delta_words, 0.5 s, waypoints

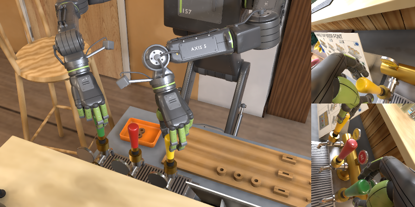R -178 736 803, 0 100 1, 45 0 -89, 35, tips 14 22 124, 23 71 126, 6 72 125, -10 41 66, -21 39 59. L 24 736 712, 0 100 0, -47 0 88, 34, tips 15 -22 124, 24 -71 125, 6 -72 125, -10 -40 66, -21 -39 59. Base. Camera 985, -1 65 76, 100 2 0

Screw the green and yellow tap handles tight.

R right 1 away 1 ccw 13 close 25t501516498i500490499m500488498r500500500l500500499 L away 1 ccw 13 close 24t500494500i500508500m500507500r500500500l500499501 B500500500
